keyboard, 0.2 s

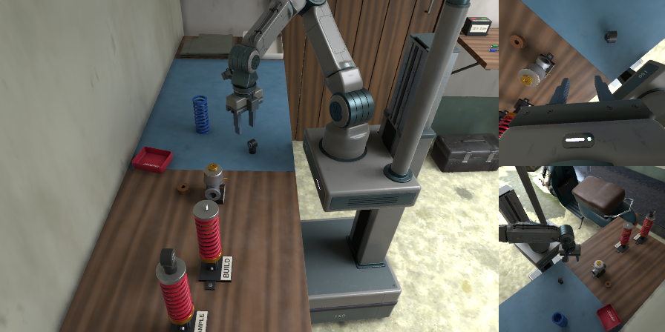R -12 667 966, 1 100 -1, 71 0 70, 49. Base. Camera 1662, 0 65 76, 100 0 0

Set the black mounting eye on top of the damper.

> d10 f28 w45
